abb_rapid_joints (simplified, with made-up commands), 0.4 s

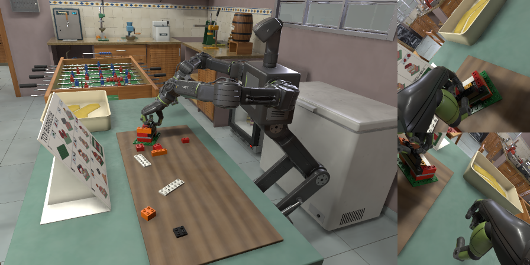R joints 95 52 -90 119 61 -75 65, 487 -175 88, 1 -1 -100, 99 10 0, 27, tips 16 18 106, 17 76 108, 6 43 74, -10 40 66, -21 39 60. L joints 102 27 -104 92 68 -58 59, 578 53 72, 1 -1 -100, -96 27 -1, 4, tips 17 -33 107, 18 -59 108, 7 -45 63, -10 -43 56, -22 -41 51. Torso joints 346. Base. Camera 606 1222 581, -19 -89 -42, -98 19 4
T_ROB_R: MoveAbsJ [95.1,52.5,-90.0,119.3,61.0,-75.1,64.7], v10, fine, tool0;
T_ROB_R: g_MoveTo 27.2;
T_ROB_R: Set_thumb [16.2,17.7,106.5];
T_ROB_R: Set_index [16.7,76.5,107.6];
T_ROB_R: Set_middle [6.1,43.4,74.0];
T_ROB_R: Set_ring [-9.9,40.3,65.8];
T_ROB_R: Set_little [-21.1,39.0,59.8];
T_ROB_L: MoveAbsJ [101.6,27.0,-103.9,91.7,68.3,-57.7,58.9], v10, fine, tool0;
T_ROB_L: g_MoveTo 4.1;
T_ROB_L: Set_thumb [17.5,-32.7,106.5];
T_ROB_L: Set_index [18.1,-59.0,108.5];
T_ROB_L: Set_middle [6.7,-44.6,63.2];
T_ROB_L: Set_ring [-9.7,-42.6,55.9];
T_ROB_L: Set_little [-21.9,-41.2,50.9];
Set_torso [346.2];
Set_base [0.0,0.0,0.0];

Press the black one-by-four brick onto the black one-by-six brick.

T_ROB_R: MoveAbsJ [95.0,52.4,-90.0,119.1,61.0,-75.0,64.6], v10, fine, tool0;
T_ROB_R: Set_thumb [16.1,17.2,105.9];
T_ROB_R: Set_middle [5.8,43.5,73.7];
T_ROB_R: Set_ring [-10.0,40.4,65.9];
T_ROB_R: Set_little [-20.9,38.9,59.7];
T_ROB_L: MoveAbsJ [101.0,26.7,-104.0,91.1,67.8,-57.2,59.0], v20, fine, tool0;
T_ROB_L: g_MoveTo 0.0;
T_ROB_L: Set_thumb [18.0,-36.6,103.9];
T_ROB_L: Set_index [19.4,-51.4,104.5];
T_ROB_L: Set_middle [6.7,-44.6,63.1];
T_ROB_L: Set_ring [-9.9,-41.9,56.2];
T_ROB_L: Set_little [-21.5,-41.2,50.9];
Set_base [-0.1,0.1,0.0];
